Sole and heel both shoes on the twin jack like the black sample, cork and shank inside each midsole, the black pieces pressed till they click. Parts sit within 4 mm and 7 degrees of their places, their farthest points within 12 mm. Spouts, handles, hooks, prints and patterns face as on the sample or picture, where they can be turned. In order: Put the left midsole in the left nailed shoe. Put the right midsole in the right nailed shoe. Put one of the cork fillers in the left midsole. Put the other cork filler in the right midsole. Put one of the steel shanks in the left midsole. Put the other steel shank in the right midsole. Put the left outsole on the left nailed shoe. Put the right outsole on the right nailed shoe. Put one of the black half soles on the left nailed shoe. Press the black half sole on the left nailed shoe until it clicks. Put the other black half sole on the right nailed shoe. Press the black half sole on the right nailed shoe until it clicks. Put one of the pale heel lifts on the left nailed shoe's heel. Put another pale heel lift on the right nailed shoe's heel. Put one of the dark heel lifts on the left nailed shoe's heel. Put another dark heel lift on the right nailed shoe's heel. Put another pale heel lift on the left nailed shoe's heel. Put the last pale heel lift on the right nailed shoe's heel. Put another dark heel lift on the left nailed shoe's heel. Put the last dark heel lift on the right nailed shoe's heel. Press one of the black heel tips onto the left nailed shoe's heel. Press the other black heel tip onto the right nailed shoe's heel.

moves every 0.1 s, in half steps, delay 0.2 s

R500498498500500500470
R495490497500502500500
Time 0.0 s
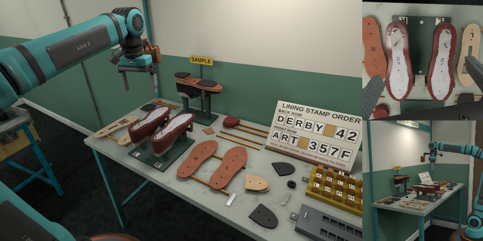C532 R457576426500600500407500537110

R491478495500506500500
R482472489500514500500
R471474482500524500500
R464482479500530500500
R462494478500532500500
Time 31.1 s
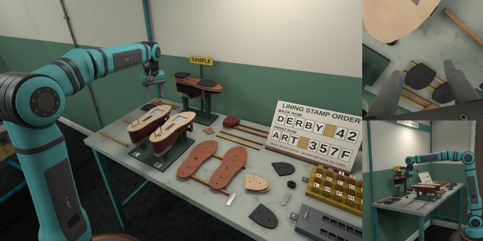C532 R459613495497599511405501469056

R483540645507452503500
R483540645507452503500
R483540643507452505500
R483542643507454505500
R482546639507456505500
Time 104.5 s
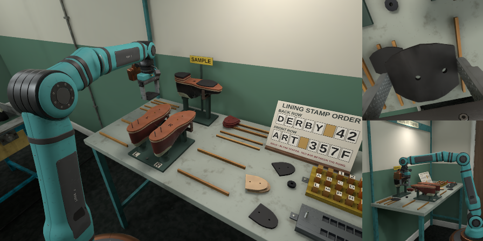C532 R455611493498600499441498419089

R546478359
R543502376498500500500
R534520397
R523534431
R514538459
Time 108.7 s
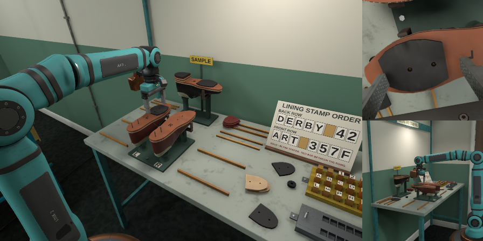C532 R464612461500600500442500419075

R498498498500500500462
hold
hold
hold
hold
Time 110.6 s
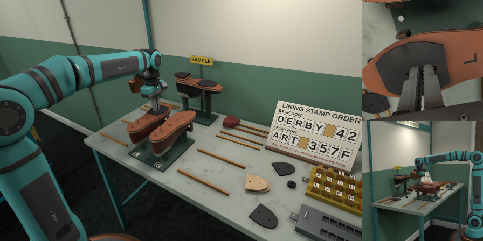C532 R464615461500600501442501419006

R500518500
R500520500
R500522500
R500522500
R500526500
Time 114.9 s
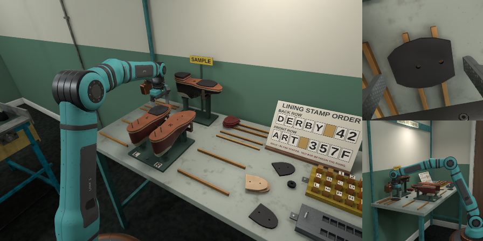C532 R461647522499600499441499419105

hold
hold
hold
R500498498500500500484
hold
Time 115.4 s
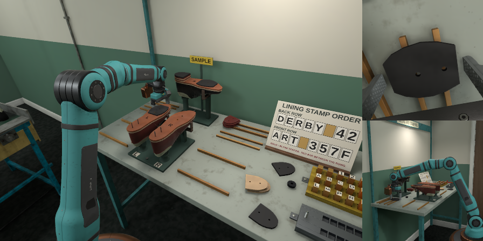C532 R461650522498600500441499419105

hold
hold
hold
hold
hold
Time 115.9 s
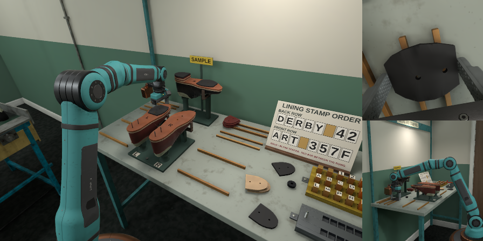C532 R461650522498600500441499419089

hold
R499476496
R503452493
R507418479
R512394462
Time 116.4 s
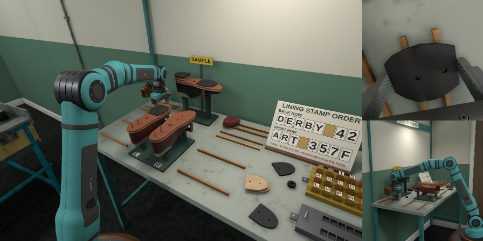C532 R461648522498600500441498419089

R519380442
R525376427
R529378416
R534382407498500500500
R538392399
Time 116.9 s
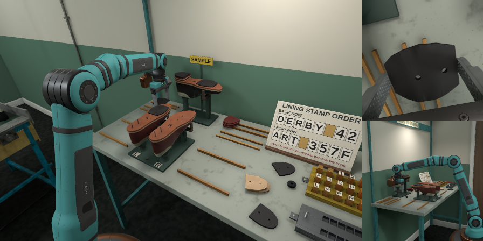C532 R465626511498600500441499419089

R543404390
R547424379
R550442368
R551460362498502498500
R550472358
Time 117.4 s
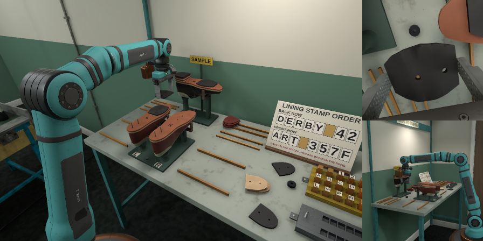C532 R474609490498600499441498419089

R550482358
R550488356498500500500
R550494356
R549502362
R541516380
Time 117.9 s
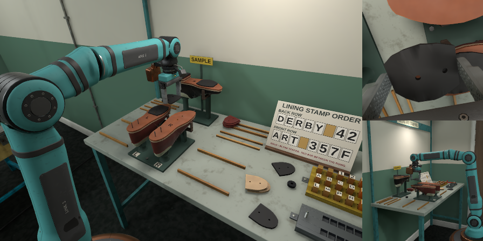C532 R485605463498600499440498420089

R535530401
R522538434
R512538462
R503526481
R501514492
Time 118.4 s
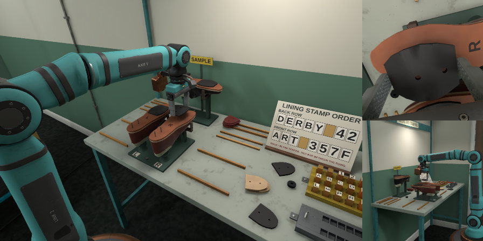C532 R492611445497600498441497420089

R499504496
hold
hold
hold
R500498498
R502500498500502498500
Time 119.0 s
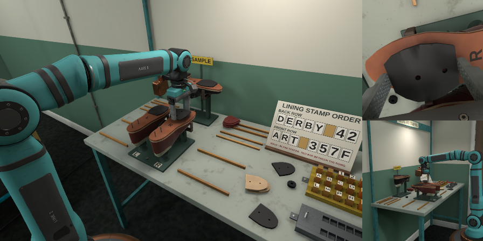C532 R492613444498600498440497420089

R502502498500504498500
R500504498
R500504498
R498506498
R498508498
R498510500
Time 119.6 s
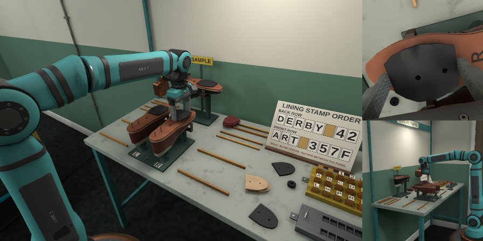C532 R492614444499600498439497421089

R498508500
hold
hold
R500498498
hold
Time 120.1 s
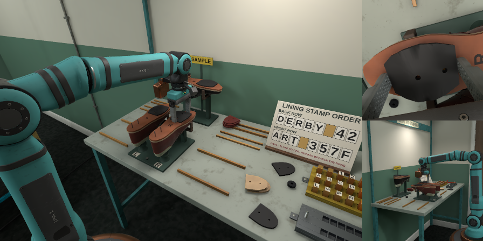C532 R492616444499600498439498421089

hold
R498498498500500500512
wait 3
R495492497502500500500
R492484491
R490478485504500497500
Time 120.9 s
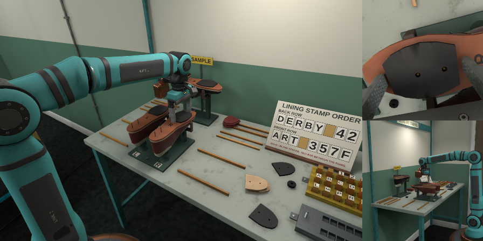C532 R492616444498600498439497421101

R487474484
R490478485504500497500
R492486491
hold
hold
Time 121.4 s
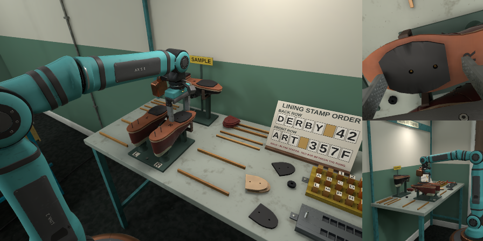C532 R491612441500600500439500421101

R498496498500500500460
R498496498500500500460
R498498498500500500460
R498498498500500500460
R498498498500500500462
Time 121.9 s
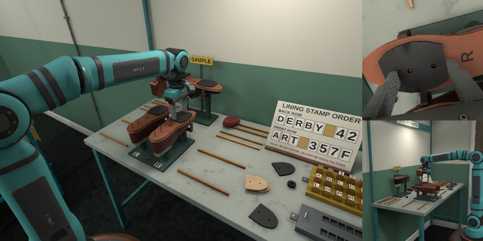C532 R491612441500600500439500421046

hold
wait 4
R498500500
R498504500
R498508500
R500510498
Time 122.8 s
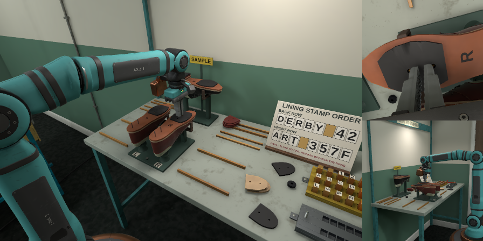C532 R490612441500600500439500421006

R500510498
R498510498
R498510498
R498508498
R498508498
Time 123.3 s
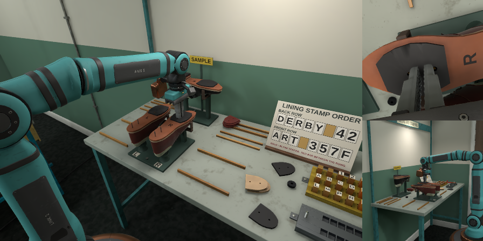C532 R491614441500600500439500421006

R498512498
R498514498
R498516498
R498516498500500500500
R498520498
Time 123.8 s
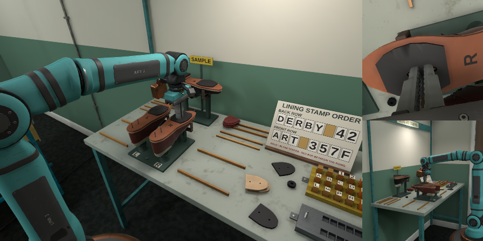C532 R491615441500600500439500421006

R498522498
R498526498
R498530498
R500530498
R500532500
R500534500
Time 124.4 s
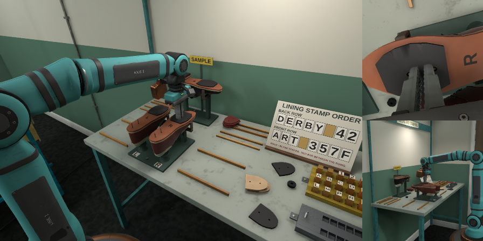C532 R490615441500600501439501421006

R500498498500500500500
hold
hold
hold
hold
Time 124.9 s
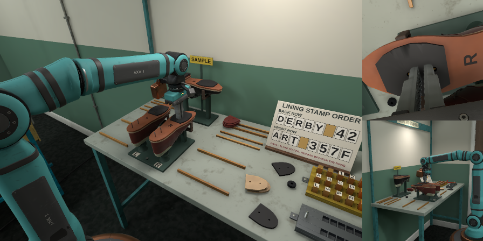C532 R491615441500600501439501421006

hold
R503484493500502500500
R510466486498506500540
R529452467500516500540
R550452445500526500540
R570470422500538500540
R586490407500546500540
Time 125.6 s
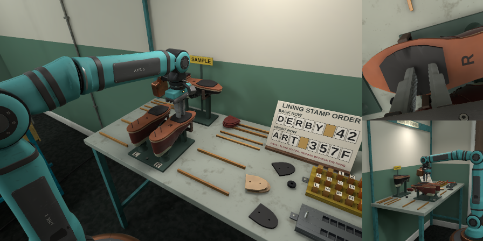C532 R493610439500600500435500424039

R593510400500550500500
R595520397500552500500
R594528396500552500500
R596534395500554498500
R596538395500554498500
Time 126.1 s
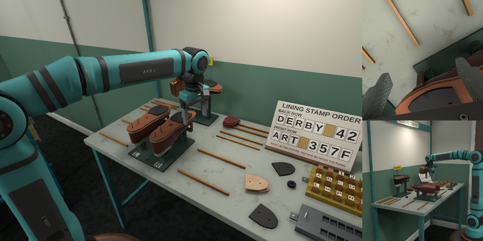C532 R511610421499600501415500447086

R596540395500554498500
R596540395500552498500
R596540395500552498500
R596542393500552498500
R596544395500552498500
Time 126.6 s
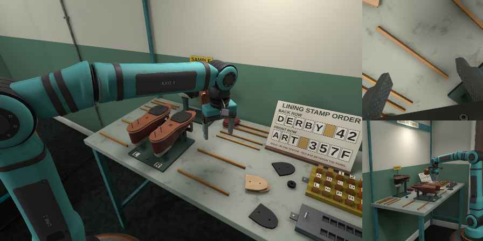C532 R530618402500600502402500481086

R595550397500552498500
R590556402500550498500
R576566417500542498500
R558570436500532498500
R536566460500520498500
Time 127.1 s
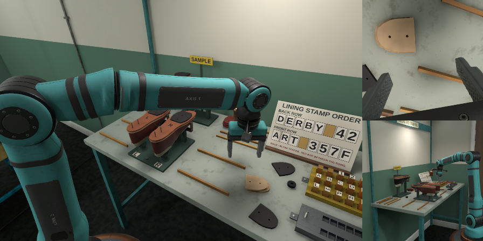C532 R549627382501600502401500516086

R519554479
R507534493
hold
hold
hold
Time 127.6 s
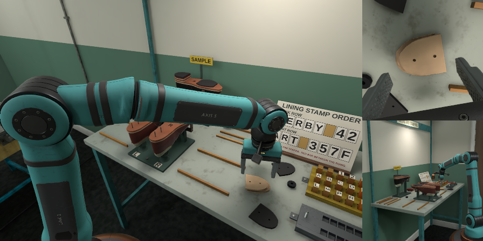C532 R556639376501600502404501527086

hold
R498512498498500500500
R497526496498502502500
R497540496
R497544496498502502500
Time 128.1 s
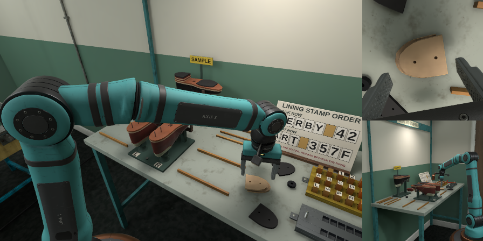C532 R556641376501600501404501527086

R498538498
R498530498
R498518498
hold
hold
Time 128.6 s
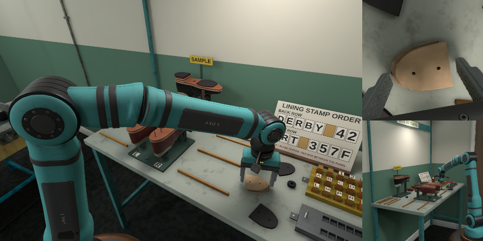C532 R556648376500600500404500528086

hold
R498496500500500500474
hold
hold
hold
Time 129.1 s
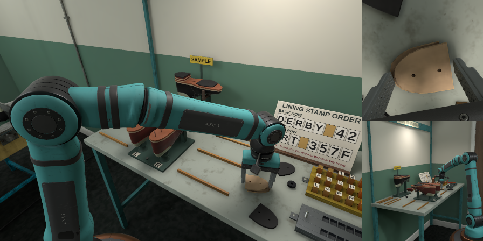C532 R556649376500600500404500528072

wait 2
R494478501
R488456504500504500500
R466430516500516500500
R442416528500528500500
R419414539500540500500
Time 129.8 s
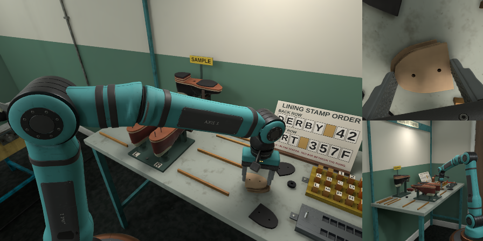C532 R554644376500600500405500530071

R404420548500546500500
R399430551500550500500
R397436553500550502500
R397440553500550502500
R397442553502552502500
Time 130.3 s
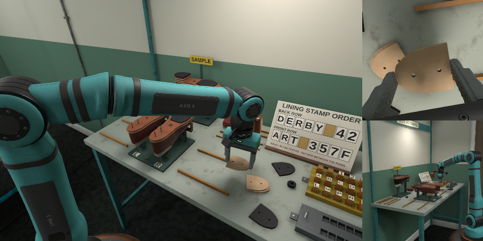C532 R537629385500600500418500557071

R395444552502552500500
R395444552502552500500
R395444553500550500500
R397446553500550502500
R397446553500552502500
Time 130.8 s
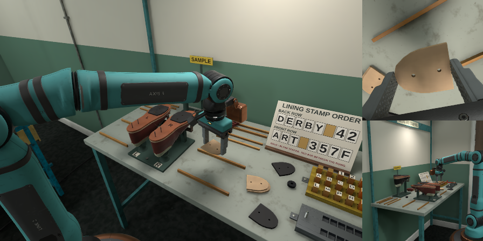C532 R517618395500600500443500582071

R397446551500552502500
R397448551500552500500
R397450551502552500500
R397452553502552500500
R395456553502552502500
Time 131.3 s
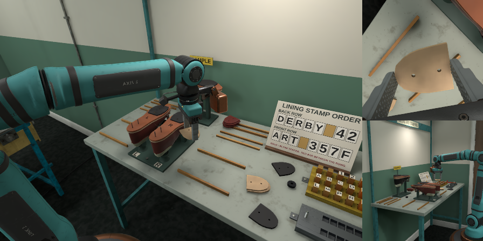C532 R497608405500600500475500597071

R393462554500550502500
R391468552500550502500
R389476552500550502500
R387482553500552502500
R385488553502552500500
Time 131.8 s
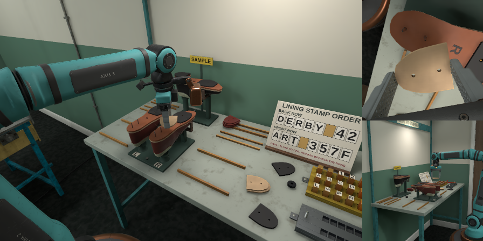C532 R476601416500600500510500600071

R385492555502552500500
R387498553502550502500
R391504552500550502500
R402518546500544502500
R417530540500538502500
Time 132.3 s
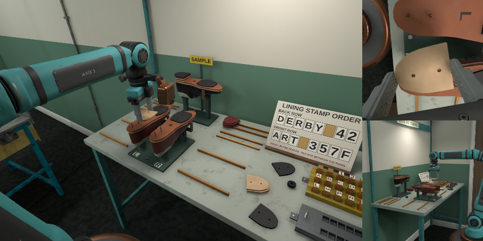C532 R454600426501600501543499590071

R444538527502526502500
R466538516
R485528507
R494514501500502500500
hold
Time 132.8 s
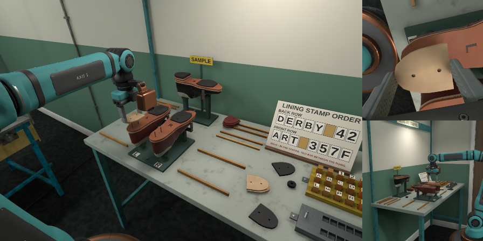C532 R443607431500600501559499581071

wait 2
R500500498
R498502498
R498506498
R498508500
R500510500
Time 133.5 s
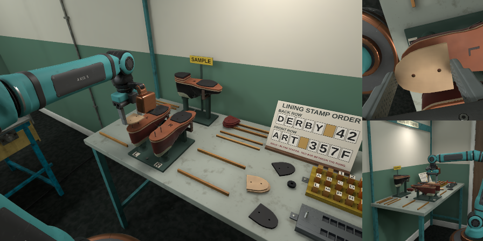C532 R442608431501600501559499581071

R500512498
R500514498
R500514498
R500514498
R497518496
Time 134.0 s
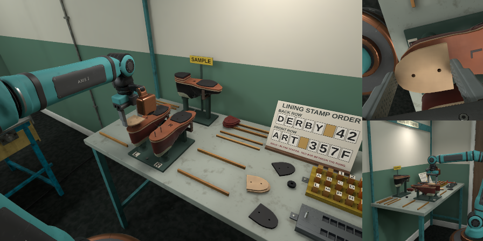C532 R443610432501600501559499581071

R497520496
R497520496
R497520496
R497520496
R497522496
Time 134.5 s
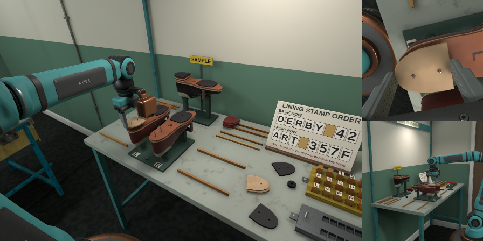C532 R443613432501600501559499581071

R497520496
R497518496
hold
hold
hold
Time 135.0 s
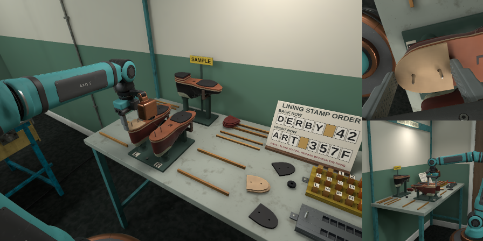C532 R443615432501600501559499581071

R497504496500502502511
R497496496
R499474496
R502452498500498500500
R509434492500494500500
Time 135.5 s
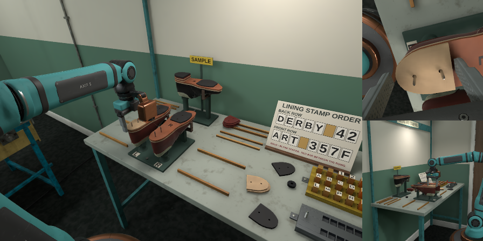C532 R442615431500600501559499580082

R522428486500488500504
R546436472500478500500
R568452459500466500500
R587472449500458500500
R596486444500452498500
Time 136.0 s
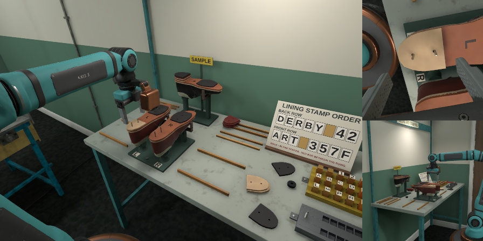C532 R448603428500600501551499586086

R600498441500450498500
R602506441500448498500
R604512441500448498500
R604518443500448498500
R604522443500450498500
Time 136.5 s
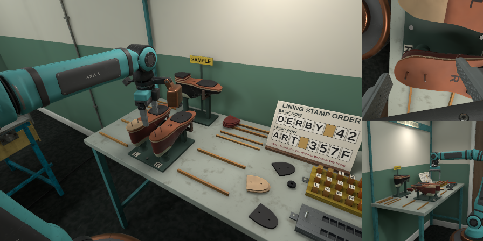C532 R468602418499600501519499598086

R604526443500450498500
R604530445498450498500
R606532444498448498500
R604532445500448498500
R604532445500448498500
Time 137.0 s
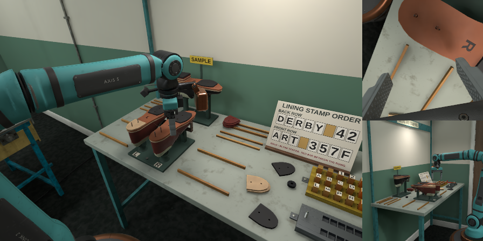C532 R489608408499600501485499599086

R604532445500448498500
R605532447500448498500
R605534447500450498500
R604534445500450498500
R602532445500450498500
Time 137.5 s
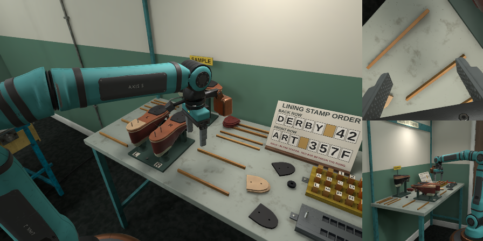C532 R510614398499600501451499587086

R602532445500448498500
R602532445500448498500
R601534445500448498500
R602536445500450498500
R601538447500450498500
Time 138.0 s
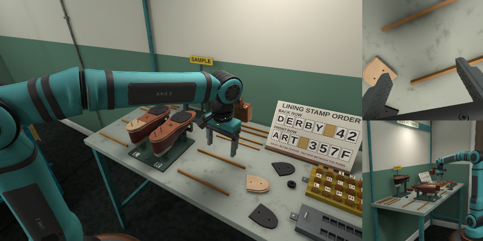C532 R531621388500600501424499565086

R601544445500450500500
R597548448500452498500
R582558454500458498500
R565562463500468498500
R541558477500478498500
